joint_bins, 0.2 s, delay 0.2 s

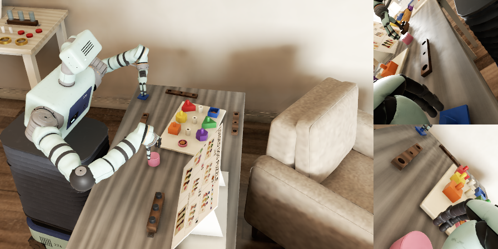R joints 86 53 -58 107 115 -73 1, 503 -27 67, 0 0 -100, 4 100 0, 69, tips 13 -1 105, 17 80 106, 3 80 105. L joints -21 44 57 131 145 -121 -11, 261 415 40, 0 -1 -100, -50 87 -1, 26, tips 13 -21 104, 17 -59 105, 4 -60 105. Torso joints 109. Base. Camera 1057 -1238 1260, -25 74 -62, 95 32 1

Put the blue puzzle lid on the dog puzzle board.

128 128 128 128 128 128 128 216 128 128 128 128 128 128 128 128 128 128 126 127 128 126 128 127 79 128 134 129 128 126 129 128 127 129 128 128 128 128
